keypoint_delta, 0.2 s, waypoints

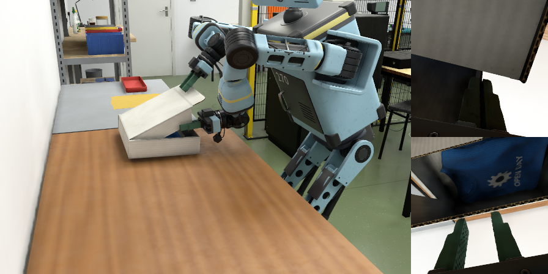R -81 360 1500, -64 74 -20, 30 0 -95, 29. L -79 456 1314, -94 9 -32, 32 3 -95, 3. Base. Camera 561, 0 35 94, 100 0 0

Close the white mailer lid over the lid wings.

R500501500 L500510501501497494498497503 B500500500
